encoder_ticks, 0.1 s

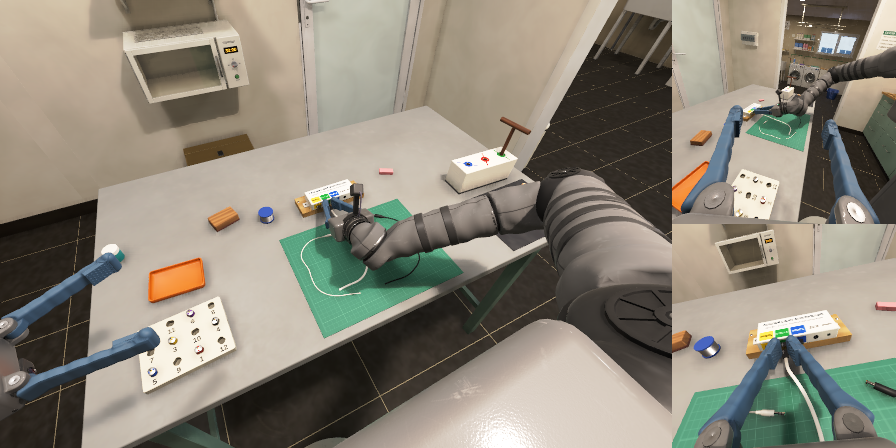R joints 59 56 -99 110 0 -71 -52, 628 -296 43, 93 -6 -36, -7 -100 -1, 8. L joints -4 32 8 136 -97 76 -68, 381 115 273, 26 -96 -7, -97 -26 -3, 124. Camera 90 -36 623, 60 -31 -74, -46 -89 0
2718,2685,920,3294,2044,1246,1455,8,2007,2416,2138,3590,949,2909,1279,124

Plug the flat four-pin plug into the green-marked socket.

2718,2679,921,3286,2038,1247,1456,5,2007,2416,2138,3590,949,2909,1278,124
